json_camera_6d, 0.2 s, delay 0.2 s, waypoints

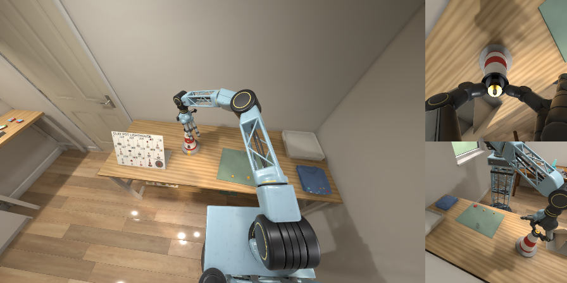R -201 -102 1133, 0 63 78, 58 63 -51, 34, tips 0 -30 157, 30 123 158, 0 27 160, -30 121 160. Camera 1086, 0 -63 -78
{"arm": {"position": [-0.201, -0.102, 1.133], "rotation": [0.814, -0.449, 0.370, 0.582, 0.632, -0.512], "gripper": 0.034, "thumb": [0.000, -0.030, 0.157], "index": [0.030, 0.123, 0.158], "middle": [0.000, 0.027, 0.160], "ring": [-0.030, 0.121, 0.160]}}

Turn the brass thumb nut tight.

{"arm": {"position": [-0.201, -0.102, 1.134], "rotation": [0.266, -0.745, 0.612, 0.964, 0.209, -0.165], "gripper": 0.034, "thumb": [0.000, -0.030, 0.157], "index": [0.030, 0.124, 0.157], "middle": [0.000, 0.027, 0.160], "ring": [-0.030, 0.125, 0.157]}}
